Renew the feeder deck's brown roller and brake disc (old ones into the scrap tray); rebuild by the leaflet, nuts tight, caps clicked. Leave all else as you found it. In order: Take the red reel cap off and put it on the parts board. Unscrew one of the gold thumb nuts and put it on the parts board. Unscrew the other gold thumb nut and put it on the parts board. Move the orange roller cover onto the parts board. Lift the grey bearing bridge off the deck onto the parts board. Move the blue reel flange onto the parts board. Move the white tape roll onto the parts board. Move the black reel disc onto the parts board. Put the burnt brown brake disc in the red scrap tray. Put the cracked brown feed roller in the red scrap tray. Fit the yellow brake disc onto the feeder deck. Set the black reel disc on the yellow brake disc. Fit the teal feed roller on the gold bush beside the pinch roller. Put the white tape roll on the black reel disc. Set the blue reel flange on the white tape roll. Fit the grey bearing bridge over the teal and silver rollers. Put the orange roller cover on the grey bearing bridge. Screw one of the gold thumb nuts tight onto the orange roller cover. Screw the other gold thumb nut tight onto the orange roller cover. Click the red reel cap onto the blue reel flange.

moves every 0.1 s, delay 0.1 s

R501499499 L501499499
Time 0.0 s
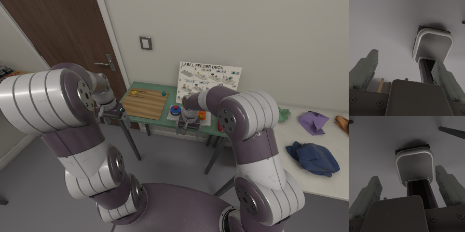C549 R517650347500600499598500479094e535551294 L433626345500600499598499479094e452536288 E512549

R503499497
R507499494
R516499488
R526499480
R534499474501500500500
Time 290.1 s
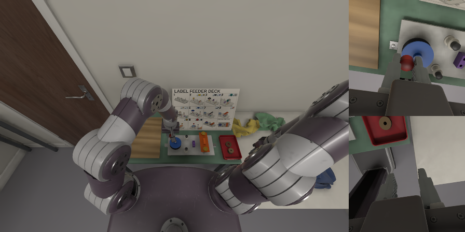C555 R599664302500600500600500501039e573544283 L495683338499600500600501499023e477565310 E500555

L513506490
L505511495
L501514498
L500512499
L499508499
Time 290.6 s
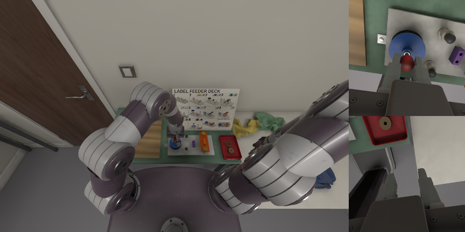C555 R599664302500600500600500501039e573544282 L500688335500600500600500499023e482568309 E500555

hold
hold
hold
L499503499
L500507499
L500508499
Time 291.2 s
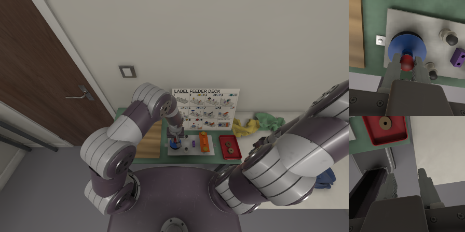C555 R599664302500600500600500501039e573544283 L500691335500600500600500499023e483570311 E500555

L499507499
L499504499
hold
hold
hold
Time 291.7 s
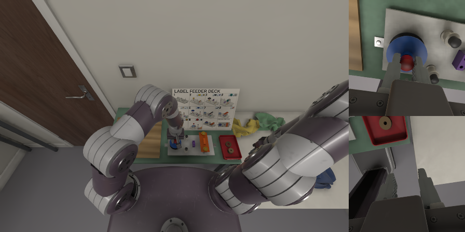C555 R599664302500600500600500501039e573544283 L500693335500600500600500499023e484572312 E500555

L499504499
L499506499
L499509499
L499511499
hold
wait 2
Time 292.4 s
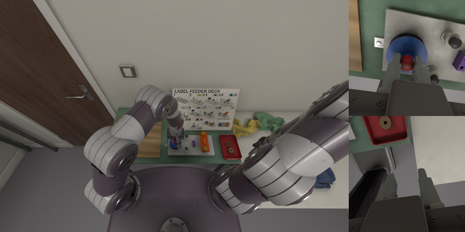C555 R599664302500600500600500501039e573545284 L500694336500600500600500499023e484573313 E500555

L499507499
L499504499
L499501499
L499498499
hold
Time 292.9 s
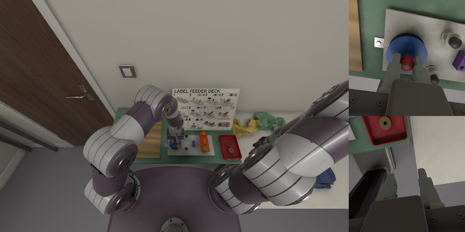C555 R599664302500600500600500501039e573544282 L500693335500600500600500499023e484573311 E500555

hold
hold
hold
hold
L499499499500500501510
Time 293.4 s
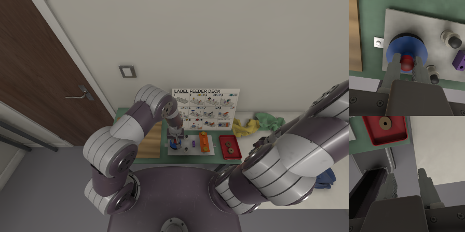C555 R599664302500600500600500501039e573544282 L500693334501600500600499499023e484573311 E500555

L499499499500500501509
hold
hold
L499499499
L499495499
L499489499
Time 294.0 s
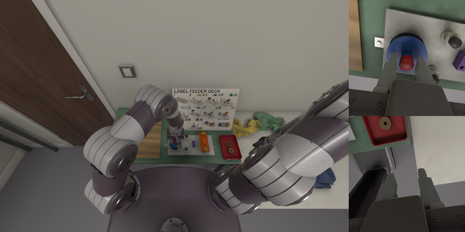C555 R599664302500600500600500501039e573544282 L500693335500600500600500499032e484573311 E500555

L499479499
L499470499500500500528
L495464496
L490463492
L483463486
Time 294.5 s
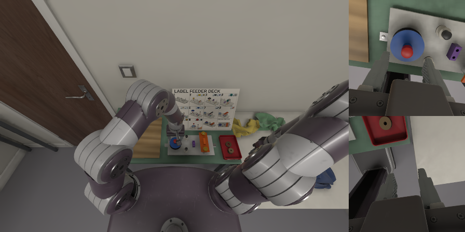C555 R599664302500600500600500501039e573544282 L499681334500600500600500499060e480563306 E500555

L476467481
L473475478
L474485479
L480493484
L487498489
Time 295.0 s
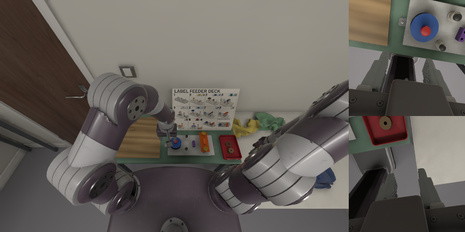C555 R599664302500600500600500501039e573545283 L488666325500600500600500499060e470550294 E500555

L493500494
L497500498500499500500
hold
hold
hold
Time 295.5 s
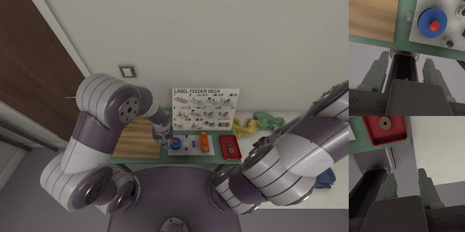C555 R599664302500600500600500501039e573544283 L485666322500600500600500500060e468548292 E500555

hold
hold
hold
hold
hold
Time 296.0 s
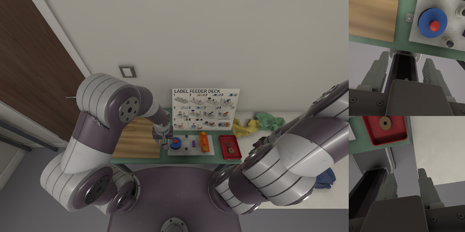C555 R599664302500600500600500501039e573544283 L485666322500600500600500500060e468548292 E500555

hold
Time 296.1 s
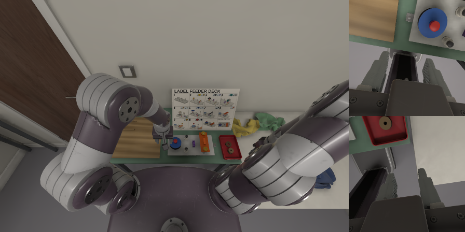C555 R599664302500600500600500501039e573544283 L485666322500600500600500500060e468548292 E500555

hold
hold
hold
hold
hold
hold
hold
hold
hold
hold
hold
hold
hold
hold
hold
hold
hold
hold
L499499499
done
